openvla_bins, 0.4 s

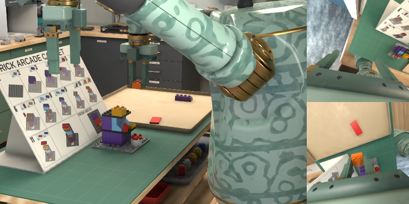R -46 -62 1613, -1 97 25, 88 12 -46, 30. L -186 -82 1077, -1 97 25, 20 -24 95, 110. Base. Camera 499, 1 -97 -25

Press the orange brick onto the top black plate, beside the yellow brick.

110 142 60 127 116 125 0 128 128 128 128 128 128 255 128 128 128
